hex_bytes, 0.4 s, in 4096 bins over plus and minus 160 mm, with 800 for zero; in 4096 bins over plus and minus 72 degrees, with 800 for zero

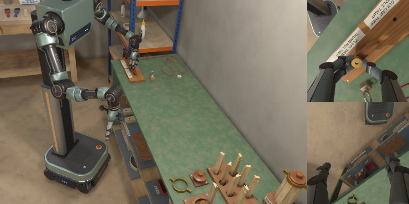R -117 1057 1068, 0 100 0, 35 0 94, 126, tips 0 -75 146, 12 74 147, -12 74 147. L -46 1174 1891, 1 100 0, 49 0 87, 16, tips 0 16 145, 12 -17 146, -12 -16 146. Base. Camera 1246, 6 62 78, 100 -9 0

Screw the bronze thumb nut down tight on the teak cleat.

8008008008008008000008008008008008008008008008007E67F4800802801D63FDB8008008008007F180B800800800800800800
